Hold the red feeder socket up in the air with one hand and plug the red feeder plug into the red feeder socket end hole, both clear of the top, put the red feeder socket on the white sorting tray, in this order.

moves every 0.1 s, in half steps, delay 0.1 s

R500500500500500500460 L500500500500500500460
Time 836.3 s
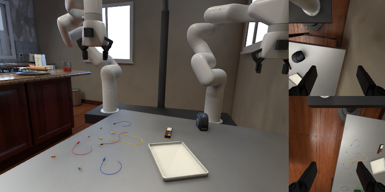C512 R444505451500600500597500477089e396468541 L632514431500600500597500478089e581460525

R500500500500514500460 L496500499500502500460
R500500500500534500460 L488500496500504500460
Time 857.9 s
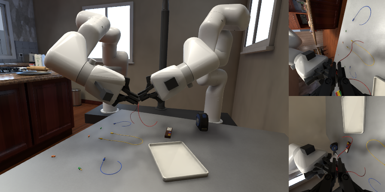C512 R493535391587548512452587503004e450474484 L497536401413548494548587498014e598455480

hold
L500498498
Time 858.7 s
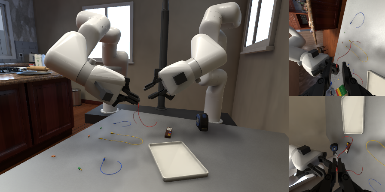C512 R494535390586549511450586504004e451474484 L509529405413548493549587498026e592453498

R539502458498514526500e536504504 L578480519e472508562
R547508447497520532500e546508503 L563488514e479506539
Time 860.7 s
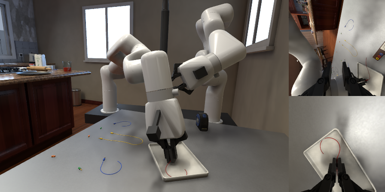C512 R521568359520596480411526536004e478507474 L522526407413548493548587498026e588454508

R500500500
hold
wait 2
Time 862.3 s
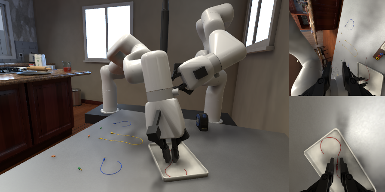C512 R521568359520596480411526536014e478507474 L522526407413548493548587498026e588454508

R500462500
R497442504
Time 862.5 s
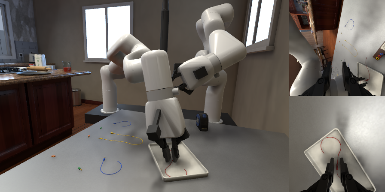C512 R521566359520596480411526536014e477506474 L522526407413548493548587498026e588454508

R491426519
R484424538e519426544
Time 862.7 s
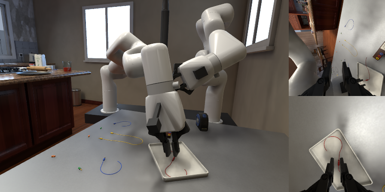C512 R520559360520596480411526536014e477502475 L522526407413548493548587498026e588454508

R479426555
R474432561
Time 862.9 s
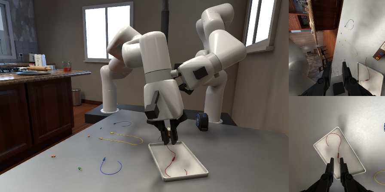C512 R519551364520596480411526536014e480493482 L522526407413548494548587498026e588454508

R474454550
R485476530
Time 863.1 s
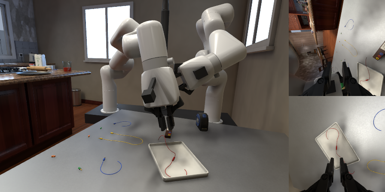C512 R516544370520596479411527536014e481484488 L522526407413548494548587498026e588454508

R496496513
hold
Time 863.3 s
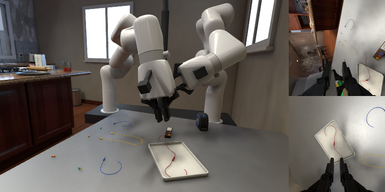C512 R515543373520596480411526536014e481483490 L522526407413548494548587498026e588454508

hold
hold
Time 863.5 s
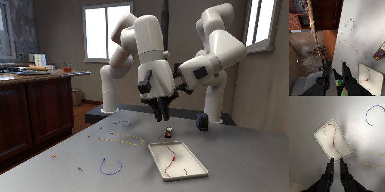C512 R515543373520596480411526536014e481483490 L522526407413548494548587498026e588454508

hold
R500500500
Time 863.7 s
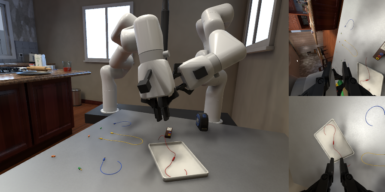C512 R515543373520596480411526537014e481483490 L522526407413548494548587498026e588454508

hold
hold
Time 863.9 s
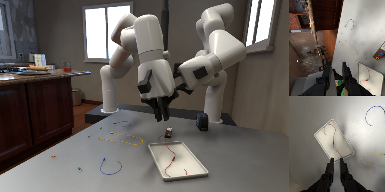C512 R515543373520596480411526537014e481483490 L522526407413548493548587498026e588454508

hold
hold
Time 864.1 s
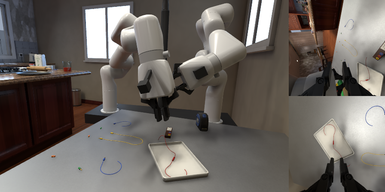C512 R515543373520596480411526537014e481483490 L522526407413548493548587498026e588454508

hold
hold
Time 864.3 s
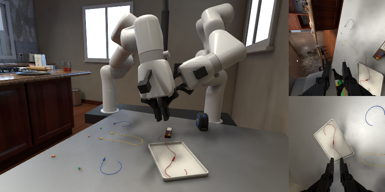C512 R515543373520596480411526537014e481483490 L522526407413548493548587498026e588454508

hold
hold
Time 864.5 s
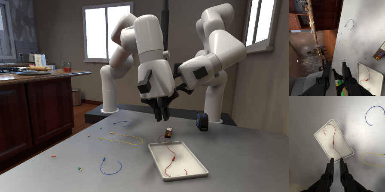C512 R515543373520596480411526537014e481483490 L522526407413548493548587498026e588454508

done
